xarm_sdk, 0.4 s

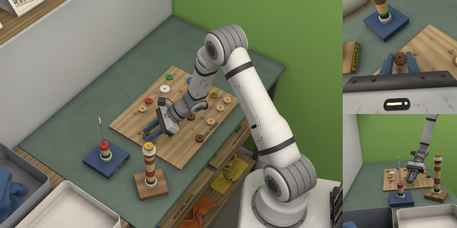R 530 -265 854, 70 32 -64, 42 -91 0, 30. Base. Camera 242 740 2175, 13 -64 -76, -98 -20 0
arm.set_servo_cartesian([530.1, -265.3, 853.6, 179.6, -50.0, 25.3])
arm.set_gripper_position(235)
base.move(0.0, 0.0, 0.0)

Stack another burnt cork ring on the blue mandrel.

arm.set_servo_cartesian([557.1, -240.5, 932.9, 179.5, -49.9, 28.4])
arm.set_gripper_position(1)
